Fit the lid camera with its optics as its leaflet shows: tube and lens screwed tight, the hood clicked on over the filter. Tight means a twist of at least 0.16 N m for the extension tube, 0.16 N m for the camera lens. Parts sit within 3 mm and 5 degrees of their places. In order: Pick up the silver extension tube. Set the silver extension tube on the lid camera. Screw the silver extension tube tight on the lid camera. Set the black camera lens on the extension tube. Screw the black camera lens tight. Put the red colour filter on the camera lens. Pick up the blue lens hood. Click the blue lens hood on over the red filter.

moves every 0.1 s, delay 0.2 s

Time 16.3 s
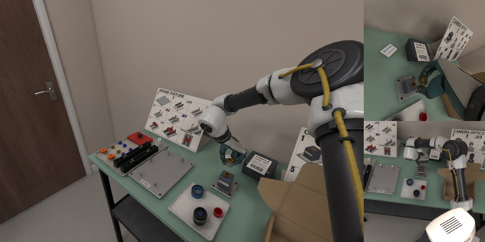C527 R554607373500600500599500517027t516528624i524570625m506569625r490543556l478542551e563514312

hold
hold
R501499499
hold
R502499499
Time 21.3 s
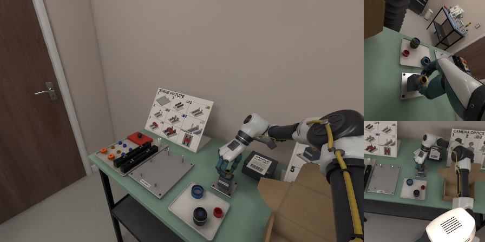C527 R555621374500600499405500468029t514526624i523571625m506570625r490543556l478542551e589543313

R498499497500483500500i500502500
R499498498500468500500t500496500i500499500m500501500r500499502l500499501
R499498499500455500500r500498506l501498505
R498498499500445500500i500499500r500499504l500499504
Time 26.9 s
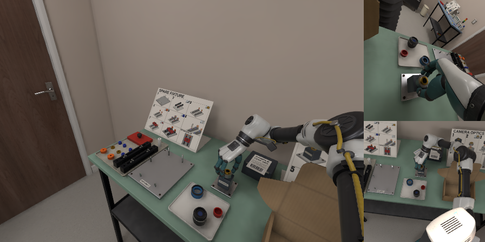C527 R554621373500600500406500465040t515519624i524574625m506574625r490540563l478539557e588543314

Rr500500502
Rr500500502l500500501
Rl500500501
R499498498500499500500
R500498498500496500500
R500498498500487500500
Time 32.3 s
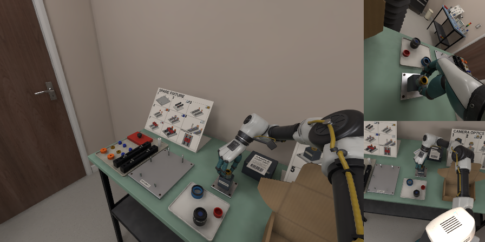C527 R554621373500600499407500463031t512523624i524570625m506569625r490543556l478542551e587542314

R499498499500477500500t502497500i500503500m501505500r500499503l500499503
R499499499501462500500t501499500r500498507l501498506
R499498499501451500500m500501500r500500504l501499504
R499498498500445500500m500499500r500500502l500500503
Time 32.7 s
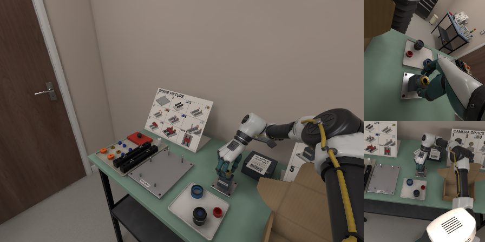C527 R555621373500600500421500439040t515519624i524574625m507575625r490541560l478540555e579542320

R499498498500443500500r500500502l500500502
R500498497500443500500
R500498498500443499500r500500502
R500497498500444499500r500500502l501500501
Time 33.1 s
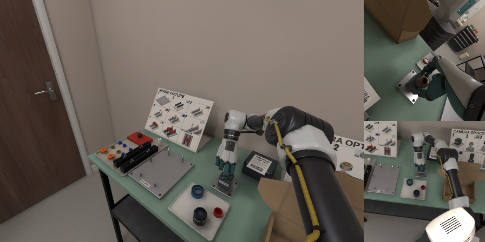C527 R555621373499600501486500401040t515519624i524574625m507574625r490541564l478539559e564544326

R500497498500443499500
R501497498500444499500r500499501
R500498498500444499500
R500498499500443499500
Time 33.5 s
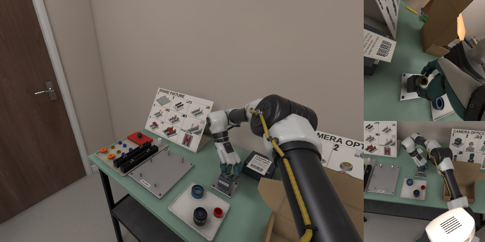C527 R555621373500600500559500419040t515519624i524574625m507574625r490541566l479539560e556535326

R500498499500443500500
R500497499500444500500
R500497498501443500500
R499498498501444500500
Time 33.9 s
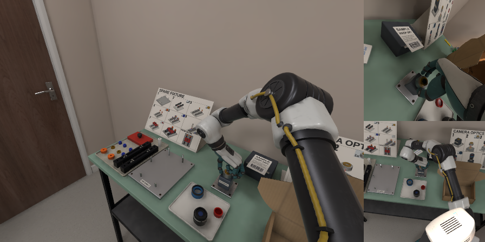C527 R555621373500600500599500485040t515519624i524574625m507574625r490540566l479539560e558524321

R499498498500445500500
R500498499500445500500
R500498499501446500500t500506500i500495500m500495500
R499498499501455500500t500510500
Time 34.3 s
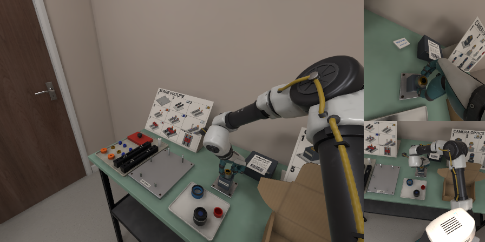C527 R555621373500600499581501559040t515519624i524574625m507574625r490540566l479539560e573519313

R499498499501466500500t500504500i500495500m500495500
R499498499500482499500t500499500i500499500m500495500
R499499499500493499500t500506499i499496499m500498499
Rt501519495i499491498m499494497r500500498l500500498
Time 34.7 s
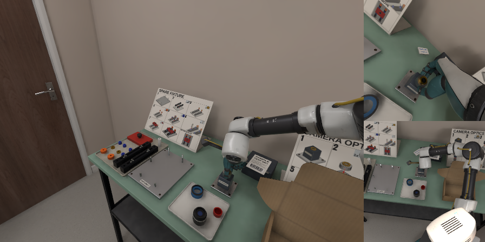C527 R554621373499600500543500590031t515523624i524570626m507569625r490540566l479539560e592529305

Rt502530490i498486496m499489495r500500497
Rt503530489i498485496m499487495r500500497l501500497
Ri498484496m500486495r500500497
Rr500500497l501501498
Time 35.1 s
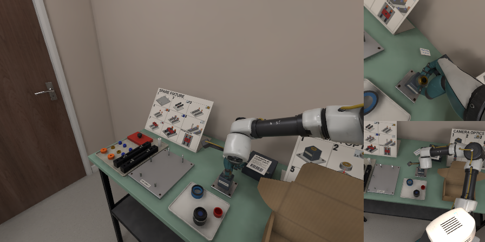C527 R555621373500600500543500590027t515527624i524569625m506568625r490540563l479539557e593529305

R500498500r500500497l500500498
Rt502529489r500500497l500500498
Rt501527491i498486496m500488496l500500498
Rt501526491i498487496r500501497l500501498
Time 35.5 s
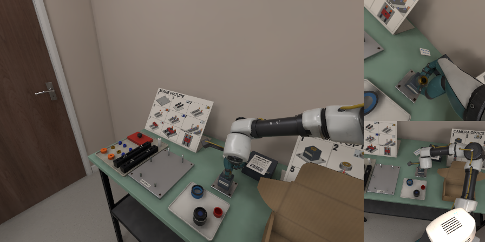C527 R555621373500600500543500590027t515526624i524568625m506568625r490540559l479540554e593529305

Rt501525492i498488496m500489496l500501498
Rt501523493i498489497m499490497l500501498
Rt501521494m499491497r500501499
R500498500501501500500i498490498l500501499
R500498500500508500500r499502499
R500498499500518500500t501523493
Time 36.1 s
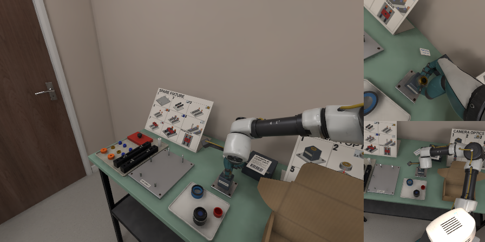C527 R555621373500600500543500590027t515525624i524568625m506567625r490541557l478541551e592529305

R500499499500531500500
R500499499500544500500
R500498499500553500500
R500498500500557499500
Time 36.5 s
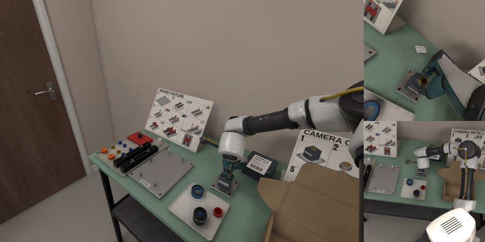C527 R555621373500600500568500574027t515525624i524568626m506567625r490543556l478542551e576520311

R501499499500558500500
R501499499500558500500
R501498499500557500500
R501498498500557500500
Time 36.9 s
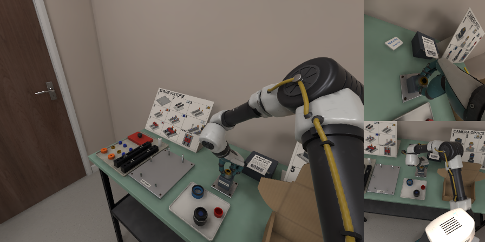C527 R555621373500600500600500506027t513525624i523567625m506567625r490543556l478542551e559522320

R501498498500557500500
R501499498500558500500t506523493i499491497
R500499498500558500500
R500498498500558500500
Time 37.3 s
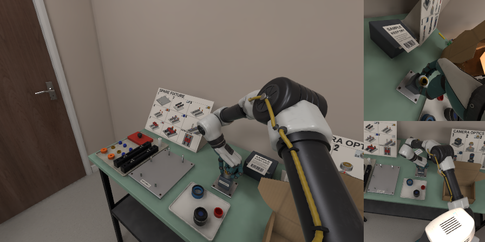C527 R555621373500600500576500435027t512525624i523567625m506568625r490543556l478542551e555534325

R501498498500558500500t506525492i499490497m500490496
R501498498500557500500i498489497m500489496
R501498498501557500500t506526492
R501498498501557501500i498488497
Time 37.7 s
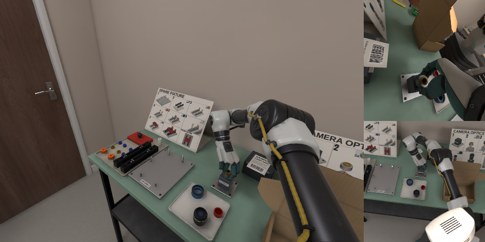C527 R555621373501600500508500400027t513526624i524568625m506568625r490543556l478542551e561544327

R501498498501557501500
R501498498500558501500
R501498498500552500500t502513497i499494498m500494498
R500498497500542500500t500499500i500499500m500499500
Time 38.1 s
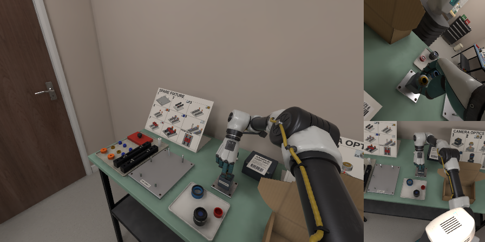C527 R555621373500600500436500423027t514526624i524568625m506568625r490543556l478542551e576543321

R499498498500527501500t500497500i500502500m500501500
R499498498500512501500t501496500i500504500m500503500
R500498499500497500500t501494500i500506500m500505500r500499502l500499501
R499498499501483500500i500504500m500505500r501497503l500500503
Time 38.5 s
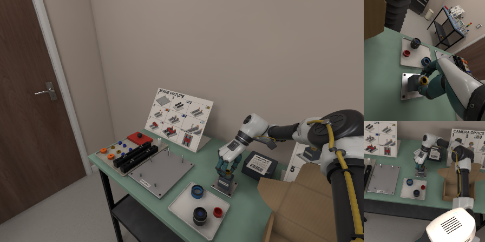C527 R554621373500600499407500463032t513524624i524570626m506571626r490543556l478542551e587543315

R499498498500469500500t501498500i500501500m500502500r500498506l500499504
R499498498500456500500r500499504l501497504
R499498498500448500500m500499500l501498505
R499499498500444500500r500500502
